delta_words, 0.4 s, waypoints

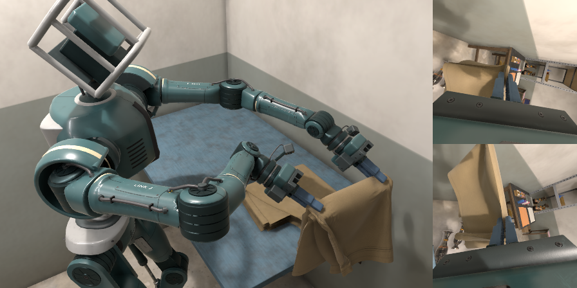R 208 623 639, 78 45 -43, 24 -86 -45, 5. L 395 624 736, 67 50 -55, 24 -85 -47, 6. Base. Camera 917, -3 56 83, 100 5 0

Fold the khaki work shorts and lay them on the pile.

R left 1 down 36 tipaway 0 close 5 L down 35 away 1 tipaway 0 close 6 B500500500
